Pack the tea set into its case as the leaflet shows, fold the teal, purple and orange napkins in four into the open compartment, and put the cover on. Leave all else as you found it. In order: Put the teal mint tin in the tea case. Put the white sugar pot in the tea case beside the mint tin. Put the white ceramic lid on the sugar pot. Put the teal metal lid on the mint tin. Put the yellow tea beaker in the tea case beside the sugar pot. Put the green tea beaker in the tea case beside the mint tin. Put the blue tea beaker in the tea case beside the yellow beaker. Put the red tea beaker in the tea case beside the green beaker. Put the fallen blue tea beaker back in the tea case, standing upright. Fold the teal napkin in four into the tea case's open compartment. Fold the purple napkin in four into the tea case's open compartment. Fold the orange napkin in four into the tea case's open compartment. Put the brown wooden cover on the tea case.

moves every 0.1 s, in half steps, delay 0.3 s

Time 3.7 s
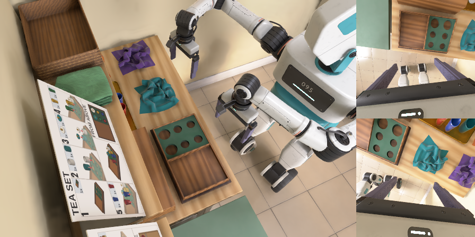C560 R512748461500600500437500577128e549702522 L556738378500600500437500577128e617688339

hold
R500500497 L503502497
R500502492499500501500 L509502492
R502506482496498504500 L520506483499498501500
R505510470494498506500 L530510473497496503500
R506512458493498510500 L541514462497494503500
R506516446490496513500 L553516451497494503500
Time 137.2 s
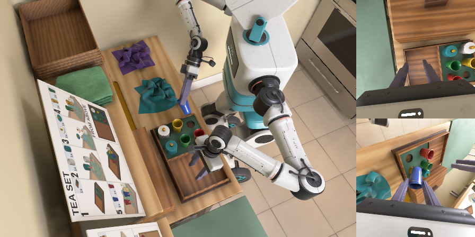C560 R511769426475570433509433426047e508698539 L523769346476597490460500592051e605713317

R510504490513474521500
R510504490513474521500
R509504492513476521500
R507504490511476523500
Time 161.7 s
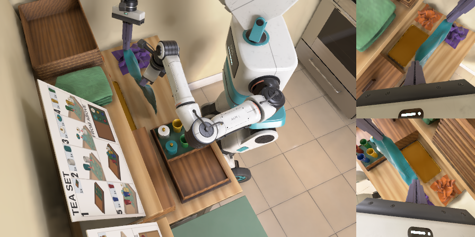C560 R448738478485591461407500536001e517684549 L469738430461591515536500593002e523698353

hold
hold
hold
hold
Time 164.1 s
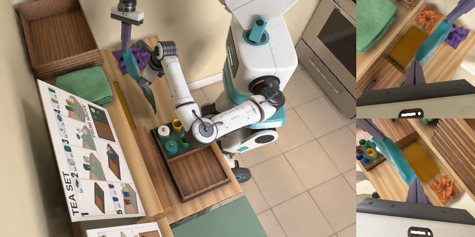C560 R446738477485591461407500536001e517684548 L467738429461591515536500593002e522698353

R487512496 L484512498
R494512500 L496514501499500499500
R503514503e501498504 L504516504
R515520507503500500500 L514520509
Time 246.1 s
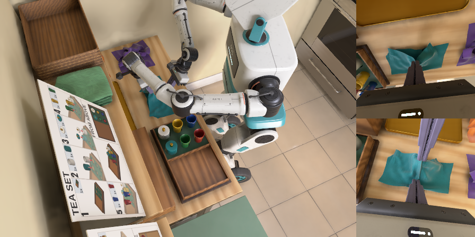C560 R490802462457588481459500591002e507710542 L474790456524597511459500591002e510721395

R497466497500504500500e501472499 L489490494497502508500
R497466497500504500500 L490488496496504507500
R497466497500504500500 L492486494496504507500
R497466497500504500500 L492484494497504508500
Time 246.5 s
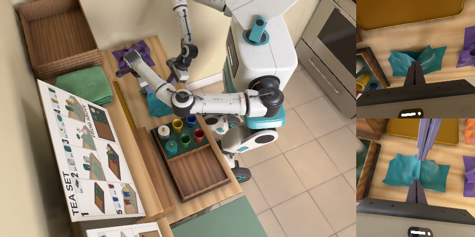C560 R490796462458589482461500592002e508707543 L472789455519598509460500592002e510719394

R496464499500504500500 L490484496499504507500
R497466500500504500500 L492482497497504506500
R497466500 L493478496497504506500
R499466499 L494476494497502506500
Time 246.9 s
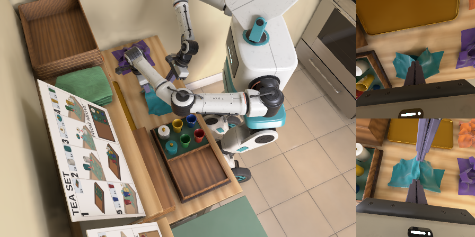C560 R490789462457589483463500593002e509701542 L469786454513599506463500593002e510717393

R500466497 L497474494499498504500
R501468499e507474504 L499470496
R500466500500498500500e510472504 L499466496500496503500
R501466499501496499500 L500466494
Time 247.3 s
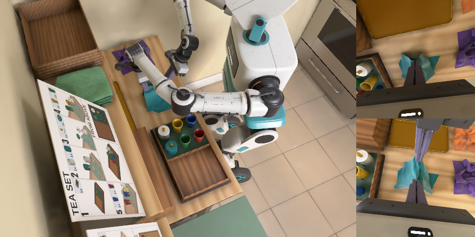C560 R489781461457589483465500594002e510697543 L468781453509600504465500594002e510714393

R500466497501496499500 L500466494497496503500
R499466499500496500500 L500468494
R500468500500496500500 L499468496499496501500
R501472499500496500500 L499472496
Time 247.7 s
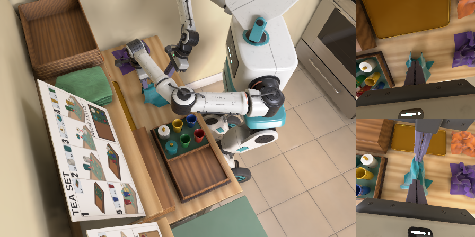C560 R489775461457589483464500593002e512692544 L468775453507600504463499593002e510710391

R501478499 L500478497500498503500
R500486500 L500486497
R500490500 L499492499499498501500
L499496499
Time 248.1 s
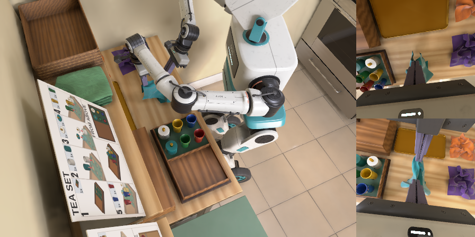C560 R489767461458589482461500592002e513689546 L468767452506600503460500592002e510706391

L500500500500500500500
L500500500
hold
hold
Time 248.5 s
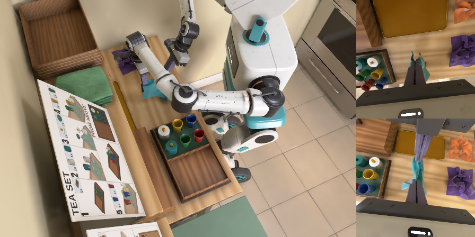C560 R489765460458589482460500592002e514688546 L468765451505600502459500591002e510705390

hold
hold
hold
hold
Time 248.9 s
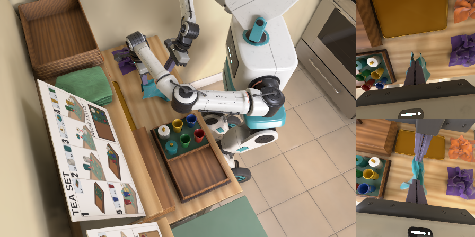C560 R489765461458589482461500592002e514688546 L468765451505600503459500591002e510705390

hold
hold
hold
L499496499
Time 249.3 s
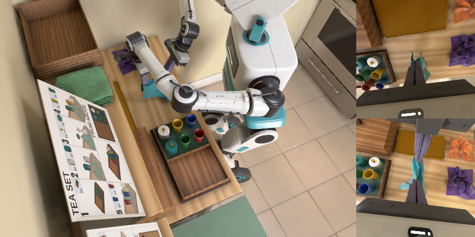C560 R489765461458589482461500592002e514688546 L468765451505600503459500591002e510705390

R501496501 L497490497
R497490500 L496484499
R494482500 L493478499500500503500
R492476500499500501500 L490470498499500504500
R490472498 L490464498499500504500
R489468497499500501500 L490460498497500503500
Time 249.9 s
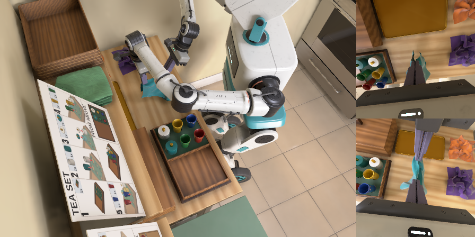C560 R489764460458589482461500592002e514687546 L468763451505600503459500591002e510704390

R487466496500500503500e508480500 L489460497496500504500
R487466496499500504500e508480500 L489460497499500504500
R489468497 L490458498499500504500
R486468497499500504500 L490460498499500504500
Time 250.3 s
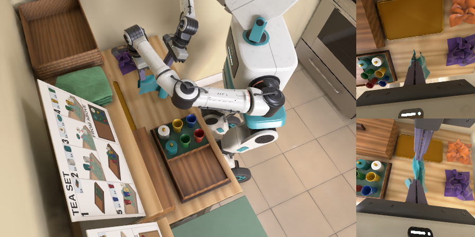C560 R486758460457588481460501592002e515685547 L466756451503600502459499591002e511700392

R486468497499500504500 L489460500497500506500
R484468496499500504500 L489460497
R484468496499500504500 L489460497499500504500
R482468496497500506500 L489460497499500504500
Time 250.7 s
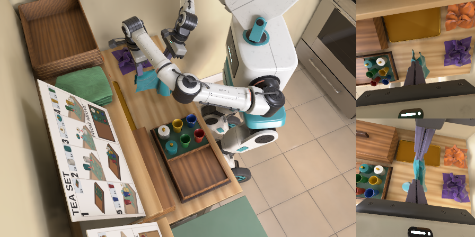C560 R484751459454587480460500592002e517682547 L463747450500600500459500591002e512695394

R482468496497500506500 L487460498497500506500
R480468494497500506500 L487460498497500506500
R480468494497500506500 L489460497497500506500
R483468494497500506500 L487460496499500504500
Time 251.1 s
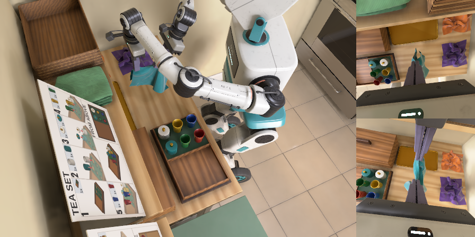C560 R480744458452585479460500592002e518680548 L461738450497600499459499591002e513690398

R483468494497500506500e507486499 L487462498499500504500
R484474496499500504500 L490468498497500503500
R487480496499500504500 L493474499497500503500
R492486497 L493484499
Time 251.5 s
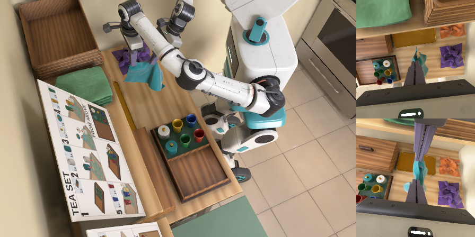C560 R476737457448582477460501592002e519679548 L458729449493600498459499591002e515685402

R496492499 L496490499500500503500
R497496500
L500498500
hold
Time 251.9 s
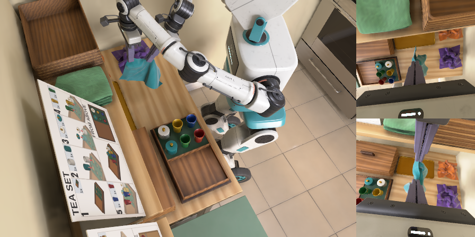C560 R473732456446581476460501592002e520677547 L456723449491600496459500591002e517682407

hold
R500500500500500500518
hold
hold
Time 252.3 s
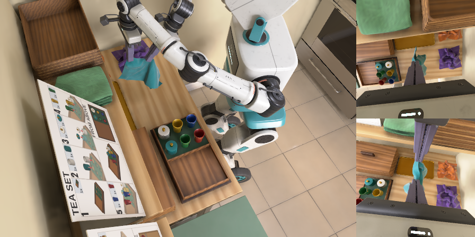C560 R473732456446581476460500592002e520677547 L456723449490599496459499591002e517682407

hold
hold
hold
hold
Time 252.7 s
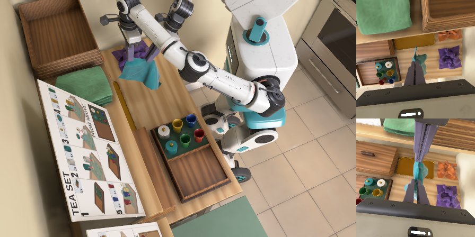C560 R473731456446581476460500592019e520677547 L456723449490599496459499591002e517682407

hold
hold
hold
R504504501499500501511
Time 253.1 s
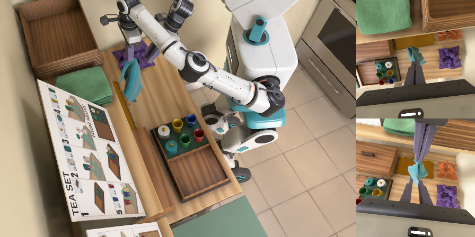C560 R473731456446581476460500592020e520677547 L456723449490599496459499591002e517682407

R508508503500500503514 L499498499
R513516504500500503500
R514522506499500504517 L500500500
R515534507497498506500
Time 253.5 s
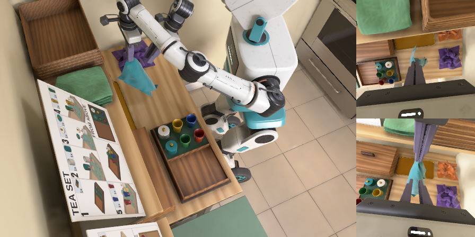C560 R473732457446580476460501592020e520677547 L456723449490599496459499591002e517682407

R517544509499498507503
R517552506499500507500
R513554504497500506500e493520504
R510556504496500507500e491522503
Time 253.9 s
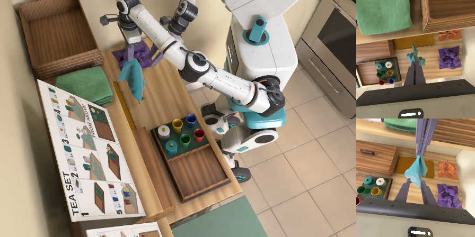C560 R476737458443578475460500591037e520679550 L456723449490599496459499591002e517682407

R507556504496500507503 L501500501
R504556501496500507500
R501558501499500507500
R499558499497500508500
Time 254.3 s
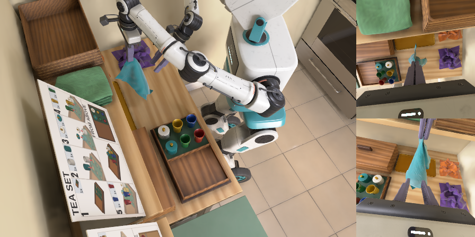C560 R479748459439574473460500591040e518684551 L456723449490599496459499591002e517682407

R497556497497500508500
R493556499496500507500e486538491
R493554499496500507500e487540493
R496544499497500506500
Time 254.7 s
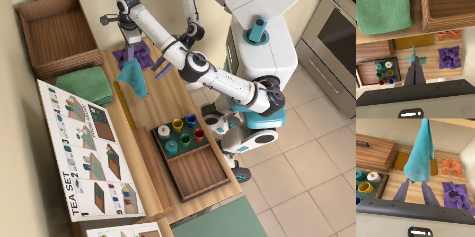C560 R480761459435570471459500591043e514693550 L456723449490599496459499591002e517682407

R499536499497500506500
R499524499499500504500
R497516500500500503500
hold
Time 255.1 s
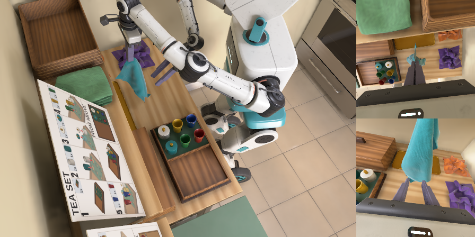C560 R478772459431566469460500591043e511702548 L456723449490599496459499591002e517682407

R500502500
hold
hold
hold
